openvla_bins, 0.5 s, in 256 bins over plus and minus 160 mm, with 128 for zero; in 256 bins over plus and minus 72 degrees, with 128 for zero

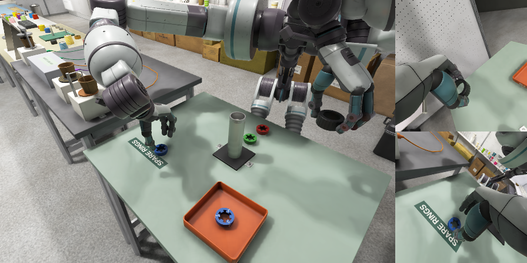R -127 22 761, 3 79 61, 45 -56 70, 60, tips 22 17 153, 30 98 155, 6 98 155. L 320 -32 548, 3 79 62, -55 -50 67, 50, tips 22 -22 153, 30 -93 155, 6 -92 155. Camera 544, -3 -79 -61

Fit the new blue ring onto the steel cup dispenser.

126 146 142 128 128 128 119 128 130 128 128 125 128 128 125 128 128 128 128 128 128 128 73 128 128 128 128 128 128 128 128 128
